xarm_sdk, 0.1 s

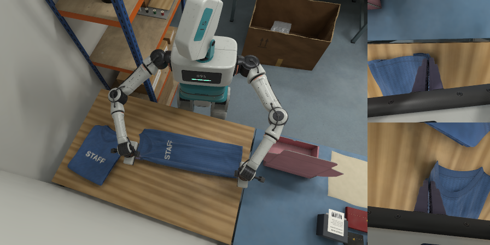R 513 -350 58, -12 1 -99, -99 6 12, 4. L 553 273 56, -12 0 -99, 99 -5 -12, 4. Base. Camera 835 65 1397, -40 -11 -91, -14 99 -6
right.set_servo_cartesian([513.0, -350.4, 57.6, 173.3, 0.0, -93.5])
right.set_gripper_position(29)
left.set_servo_cartesian([552.8, 272.7, 56.4, -173.3, 0.2, 87.0])
left.set_gripper_position(25)
base.move(0.0, 0.0, 0.0)

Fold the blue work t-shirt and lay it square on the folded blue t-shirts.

right.set_servo_cartesian([522.5, -351.2, 45.8, 173.1, -0.2, -93.5])
right.set_gripper_position(16)
left.set_servo_cartesian([561.8, 271.7, 44.4, -172.9, 0.1, 86.8])
left.set_gripper_position(24)
base.move(0.1, 0.0, 0.0)
